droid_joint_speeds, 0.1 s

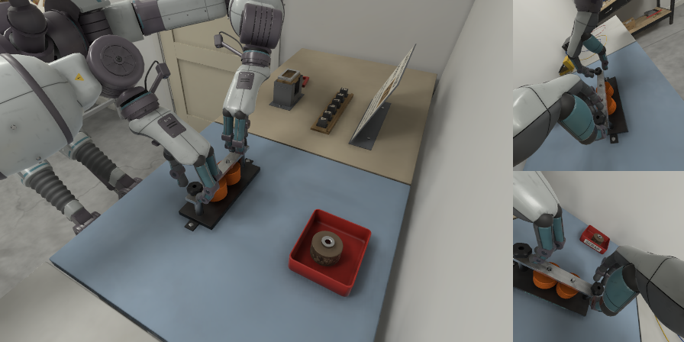R joints 134 45 -86 122 63 -90 80, 702 -91 948, -1 -1 -100, 100 -6 -1, 36, tips 21 29 152, 34 85 154, 9 86 154. L joints 137 50 -92 108 109 -59 -19, 703 90 949, -1 1 -100, -28 96 1, 38, tips 21 -29 153, 34 -87 154, 9 -87 154. Torso joints 271. Base. Camera 1019 -399 1373, -36 65 -67, 87 49 0

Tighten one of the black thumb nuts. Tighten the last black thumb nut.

[-0.15, 0.24, 0.16, -0.07, 0.34, 0.77, -1.49, 0.69, 0.000, 0.000, 0.000, 0.000, 0.005, 0.011, 0.000, 0.000, 0.000, 0.26, 0.08, -0.25, 0.43, -1.12, 0.13, 2.08, 0.68, -0.001, -0.010, 0.003, 0.000, 0.011, 0.001, 0.000, 0.000, 0.000, -0.001, 0.000, 0.000, 0.00]
